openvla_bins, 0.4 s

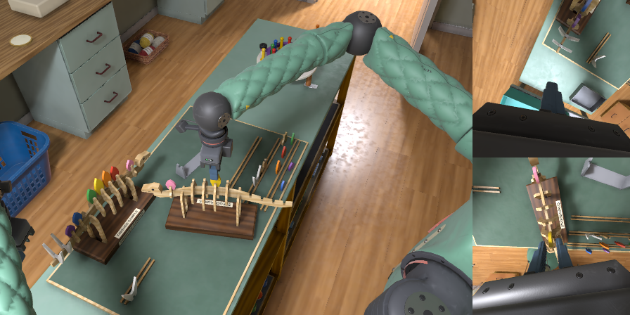R -55 36 1101, 0 67 74, 15 -73 67, 20. L -464 210 891, -1 68 74, 99 11 -10, 0. Camera 1069, 0 -68 -73

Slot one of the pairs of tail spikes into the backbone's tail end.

128 111 119 128 110 108 47 165 147 157 128 138 138 46
